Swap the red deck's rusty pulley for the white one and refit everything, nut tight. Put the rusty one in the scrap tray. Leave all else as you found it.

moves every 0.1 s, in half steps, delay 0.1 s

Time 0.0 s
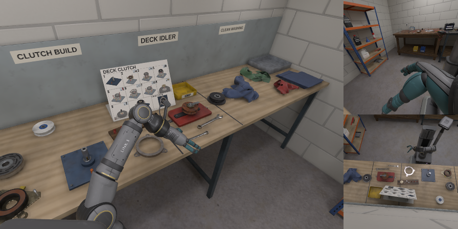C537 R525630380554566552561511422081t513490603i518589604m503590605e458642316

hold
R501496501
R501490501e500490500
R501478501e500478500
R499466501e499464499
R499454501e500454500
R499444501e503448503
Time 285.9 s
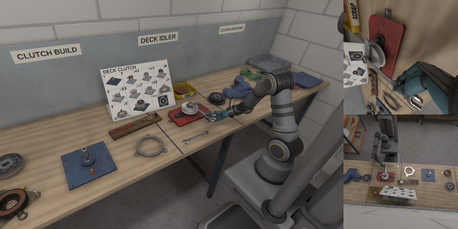C537 R561667468402486488484597516000t513531604i517544606m504543605e610586419

hold
R501500501
hold
hold
R500498500
R499498501
hold
R500498503
R500498503
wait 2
R499498504504498496500
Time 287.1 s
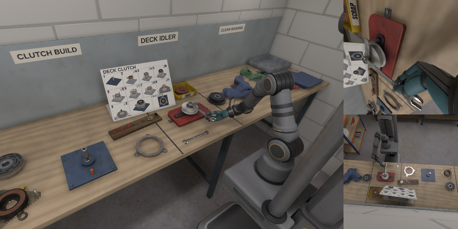C537 R561667468402485488483597515000t513531604i517544606m503542605e610586419

R501496507509496489500
R503492506512496483500
R503490506512496483500
R500494503509498489500
hold
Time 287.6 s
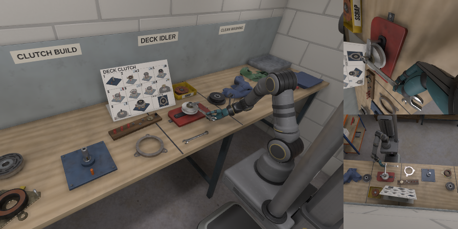C537 R562666469401493486490598520000t513531604i517544606m503542605e611585417

hold
hold
R500498500
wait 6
R501498499
hold
hold
hold
R503500503497496506500
R504504504493494513500
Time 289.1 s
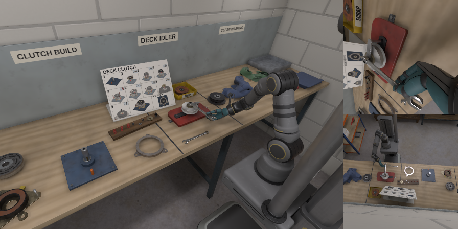C537 R562666469401496486493597521000t513531604i517544606m503542605e612584415

R504504504490494515500
R506504506491494514500
R503500503494496508500
Rt503524489m501491496
hold
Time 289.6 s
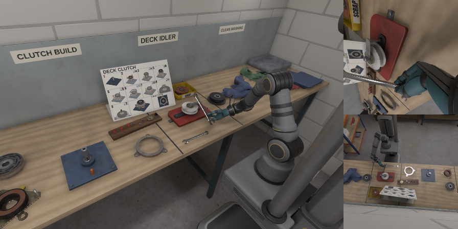C537 R563666469402487482484598516000t508532604i517542605m503547606e610587421

hold
R499500501t505524489i498483491m500490495
hold
hold
Rt506524489i498484492
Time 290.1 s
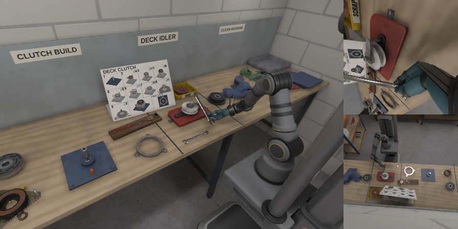C537 R563666469403487482484598515000t509532604i518541605m504546606e610587421

R499498501
hold
hold
hold
R503476503
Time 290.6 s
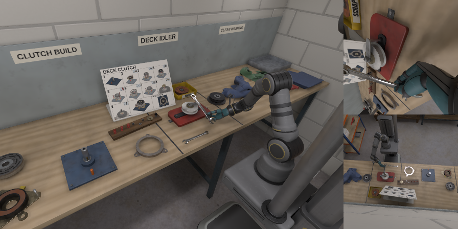C537 R562666469403487482484598515000t510532604i517542605m504546606e610587421

R510452502499500499500
R532440505494500497500t506525489i498482491m500491495
R561448508490500496500
R596468516487502493500
R620484518485502490500
